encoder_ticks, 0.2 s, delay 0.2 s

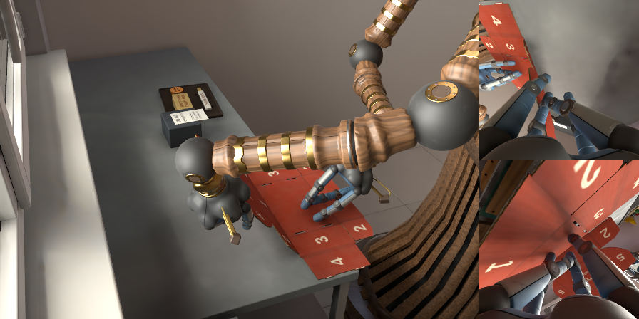R joints 19 27 -112 99 -21 -75 78, 446 234 811, 67 31 -67, 61 28 74, 0, tips 0 26 162, 32 6 189, -1 35 190, -31 6 189. L joints 62 71 -99 68 103 -82 -108, 664 438 929, -17 -45 -88, 34 81 -48, 0, tips 0 -26 161, 32 -5 189, -1 -34 190, -32 -4 190. Torso joints 478. Base. Camera 591 1298 1675, 5 -83 -56, -100 -6 0
2262,2359,771,3178,1804,1200,2937,0,0,26,162,32,6,189,-1,35,190,-31,6,189,2754,2851,918,2826,3220,1120,816,0,0,-26,161,32,-5,189,-1,-34,190,-32,-4,190,478,0,0,2048

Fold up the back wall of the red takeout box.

2258,2356,779,3170,1824,1203,2929,0,0,30,159,33,-11,189,-1,32,189,-32,-19,188,2773,2862,898,2922,3244,1082,846,0,0,-28,160,32,-5,189,-1,-33,190,-32,-3,190,477,0,0,2048
